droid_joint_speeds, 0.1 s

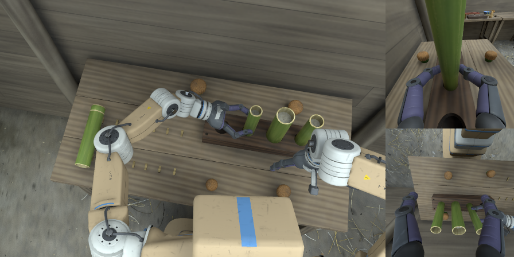R joints 147 20 -108 115 -68 47 96, 308 -157 1045, 0 0 -100, 0 100 0, 126, tips 0 -74 146, 0 74 147. L joints 70 21 -76 64 -39 33 135, 490 -19 875, 0 -94 -35, -100 0 0, 31, tips 0 24 145, 0 -23 146. Torso joints 420. Base. Camera -6 85 2091, 35 6 -94, 17 -99 0

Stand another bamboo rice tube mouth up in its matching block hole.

[0.00, 0.00, -0.01, -0.01, 0.00, 0.00, -0.01, 0.00, 0.000, 0.000, 0.000, 0.000, 0.000, 0.000, 0.00, -0.01, 0.00, -0.02, 0.00, 0.01, 0.00, 0.88, 0.000, 0.000, 0.000, 0.000, 0.000, 0.000, 0.000, 0.000, 0.000, 0.00]
